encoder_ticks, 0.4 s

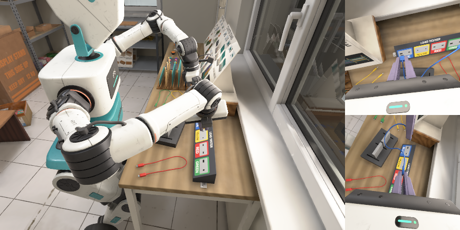R joints 123 57 -115 102 -54 64 -54, 485 -181 165, 14 50 -86, 99 -3 15, 7. L joints 117 17 -106 92 -76 73 60, 503 14 142, 24 -9 -97, -22 -97 3, 16. Torso joints 224. Base. Camera 337 -744 657, 4 79 -61, 100 -6 0
3449,2696,735,3206,1433,2777,1434,7,3382,2236,845,3093,1184,2882,2731,16,224,0,0,2048

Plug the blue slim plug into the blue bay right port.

3467,2768,754,3249,1449,2786,1421,0,3313,2193,809,3033,1177,2877,2741,0,224,0,0,2048
